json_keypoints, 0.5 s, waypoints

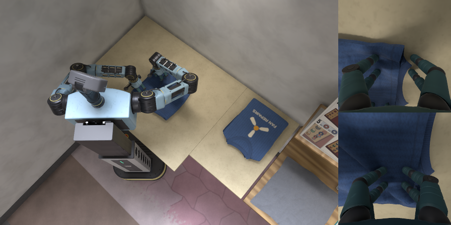R 426 -241 25, 0 0 -100, 70 71 0, 30, tips 18 -23 131, 19 24 131, -19 23 131, -19 -23 131. L 339 -92 19, -3 -3 -100, 70 72 -4, 64, tips 19 40 131, 19 -40 131, -19 -40 131, -19 40 131. Base. Camera -432 -469 1700, 33 9 -94, 1 -100 -9
{"right": {"points": [427.0, -241.6, 145.1, 408.9, -259.3, 25.1, 444.1, -223.4, 25.1], "thumb": [18.5, -22.9, 131.3], "index": [18.6, 23.5, 131.2], "middle": [-18.6, 22.8, 131.0], "ring": [-18.6, -23.0, 131.1]}, "left": {"points": [342.7, -88.2, 138.6, 368.2, -61.6, 17.0, 309.9, -121.5, 20.4], "thumb": [18.8, 39.8, 131.2], "index": [18.6, -40.0, 130.9], "middle": [-18.6, -40.0, 130.9], "ring": [-18.6, 39.7, 130.9]}, "base": [0.0, 0.0, 0.000]}

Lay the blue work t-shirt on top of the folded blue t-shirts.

{"right": {"points": [450.7, -263.8, 144.5, 432.7, -281.6, 24.5, 468.0, -245.6, 24.5], "thumb": [18.5, -22.8, 131.4], "index": [18.6, 24.3, 130.9], "middle": [-18.6, 22.6, 131.0], "ring": [-18.6, -22.9, 131.3]}, "left": {"points": [341.3, -89.2, 134.8, 368.3, -61.1, 13.8, 309.6, -121.6, 16.0], "thumb": [18.8, 39.6, 131.2], "index": [18.6, -40.8, 131.6], "middle": [-18.6, -39.4, 131.1], "ring": [-18.6, 39.9, 130.9]}, "base": [0.1, 0.1, 0.000]}
